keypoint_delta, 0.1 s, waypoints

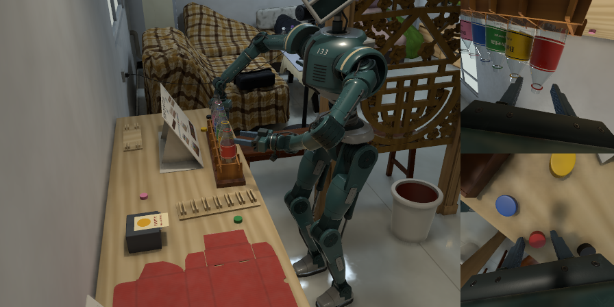R -87 958 2105, 0 100 0, -94 0 34, 52. L 7 770 1534, -93 0 36, -36 1 -93, 57. Base. Camera 971, -2 48 88, 100 4 0

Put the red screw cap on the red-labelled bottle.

R500500500462500514538500486 L499500501501503500501501500 B500500500
